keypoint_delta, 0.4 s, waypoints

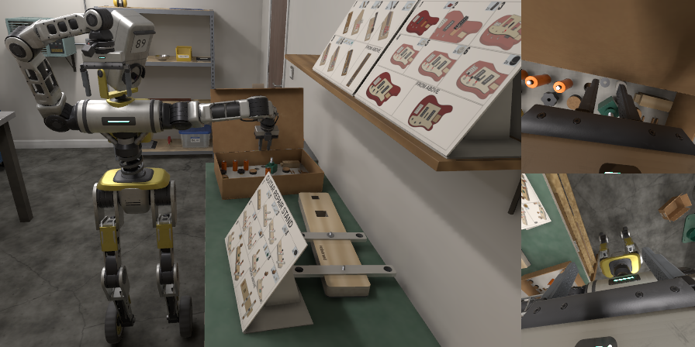R -461 271 1144, 0 100 0, -99 0 -13, 110. L 42 660 1724, -7 95 30, 98 0 22, 32. Base. Camera 783, 2 42 91, 100 -4 0

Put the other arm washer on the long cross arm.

R500500500 L500588498500500501500501501 B500500500
